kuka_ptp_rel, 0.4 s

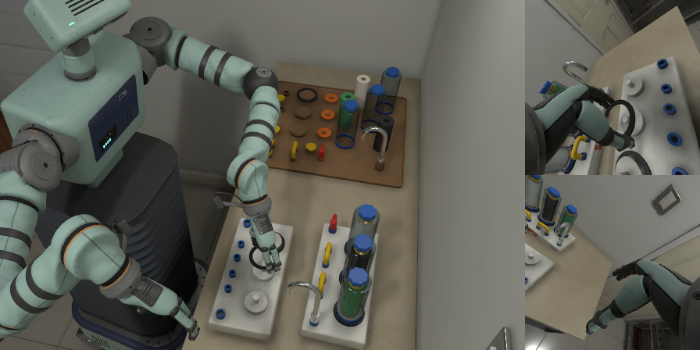R joints 39 74 10 110 114 -123 69, 471 -405 1127, 0 0 -100, 100 0 0, 81, tips 13 -10 103, 18 89 104, 3 90 105. L joints 85 23 -73 86 74 -71 66, 518 -105 920, -1 0 -100, -76 65 1, 66, tips 13 -1 104, 18 -79 105, 3 -79 105. Torso joints 241. Base. Camera 764 -700 1906, -26 62 -74, 93 38 0

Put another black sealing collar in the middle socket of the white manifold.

L: PTP_REL {A1 -0.74, A2 -2.31, A3 -0.54, A4 -2.94, A5 -1.61, A6 1.41, A7 -0.82}
L: GRIP(51.3)
